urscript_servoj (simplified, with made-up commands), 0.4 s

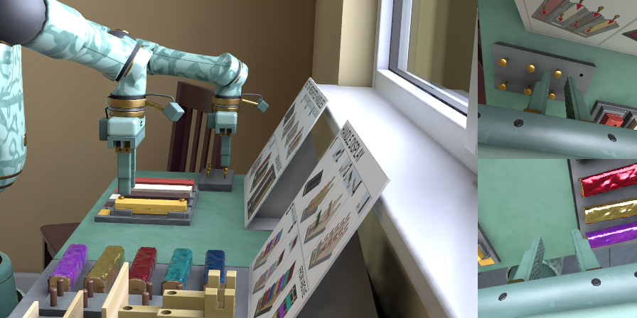R joints 104 79 -116 134 101 -88 96, 338 -328 127, 0 0 -100, -23 -97 0, 39. L joints 75 15 -72 53 96 -102 54, 609 149 64, 0 0 -100, -23 -97 0, 22. Torso joints 295. Camera 235 -1672 460, 21 95 -21, 98 -21 4
right: servoj([1.8087, 1.3715, -2.0325, 2.3316, 1.7560, -1.5282, 1.6770])
right: rq_move(165)
left: servoj([1.3047, 0.2585, -1.2541, 0.9277, 1.6828, -1.7879, 0.9483])
left: rq_move(205)
set_torso([0.295])

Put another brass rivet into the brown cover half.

left: servoj([1.2972, 0.2516, -1.2561, 0.9149, 1.6670, -1.7713, 0.9370])
